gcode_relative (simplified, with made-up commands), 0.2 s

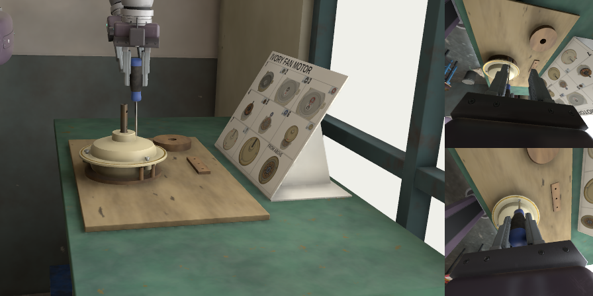R 401 69 1022, 0 0 -100, 99 -13 0, 27. L 418 233 1029, 8 -44 -89, 100 0 9, 42. Base. Camera 199 -1208 1238, 29 92 -27, 96 -29 6

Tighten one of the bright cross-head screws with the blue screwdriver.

T1 G91 G1 X0.6 Y0.2 Z0.9 A0.1 B0.2 C-13.3 S0.0
